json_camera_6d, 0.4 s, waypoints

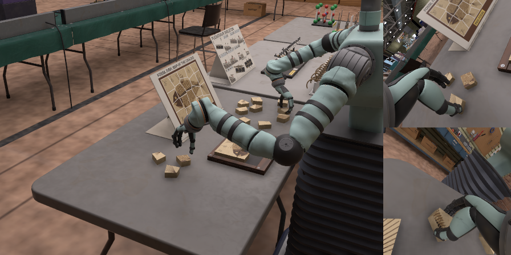R 454 -90 1921, -2 90 43, 52 38 -76, 38, tips 13 14 104, 18 63 105, 3 66 105. L -23 70 1385, -2 90 44, 68 34 -65, 51, tips 13 -7 105, 18 -71 106, 3 -70 105. Base. Camera 771, 2 -90 -44
{"right": {"position": [0.454, -0.090, 1.921], "rotation": [0.854, -0.211, 0.476, 0.520, 0.381, -0.765], "gripper": 0.038, "thumb": [0.013, 0.014, 0.104], "index": [0.018, 0.063, 0.105], "middle": [0.003, 0.066, 0.105]}, "left": {"position": [-0.023, 0.070, 1.385], "rotation": [0.737, -0.284, 0.613, 0.675, 0.340, -0.655], "gripper": 0.051, "thumb": [0.013, -0.007, 0.105], "index": [0.018, -0.071, 0.106], "middle": [0.003, -0.070, 0.105]}, "base": [0.000, 0.000, 0.000]}

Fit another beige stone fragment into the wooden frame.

{"right": {"position": [0.453, -0.102, 1.911], "rotation": [0.867, -0.201, 0.456, 0.498, 0.385, -0.777], "gripper": 0.023, "thumb": [0.013, 0.031, 0.101], "index": [0.018, 0.053, 0.103], "middle": [0.003, 0.058, 0.103]}, "left": {"position": [-0.023, 0.070, 1.385], "rotation": [0.737, -0.284, 0.613, 0.675, 0.340, -0.655], "gripper": 0.052, "thumb": [0.013, -0.007, 0.105], "index": [0.018, -0.071, 0.105], "middle": [0.003, -0.071, 0.105]}, "base": [0.000, 0.000, 0.000]}
